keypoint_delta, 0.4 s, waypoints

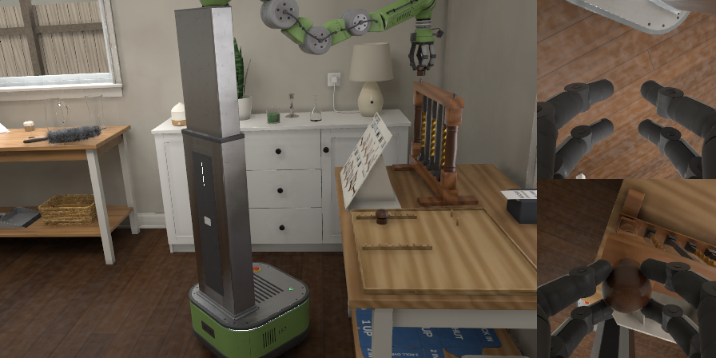R 607 210 1980, 0 100 0, 31 0 -95, 22, tips 18 -19 146, 18 19 146, -18 19 146, -18 -19 146. L -278 796 2163, -26 93 -24, -46 -34 -82, 20, tips 18 18 146, 18 -18 146, -18 -18 146, -18 18 146. Base. Camera 1402, -2 31 95, 100 5 0

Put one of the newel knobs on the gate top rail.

R500504500504500486495500514t500502499i500497499m500496499r500504499 L500500500t500500500i500500500m500500500r500500500 B500500500
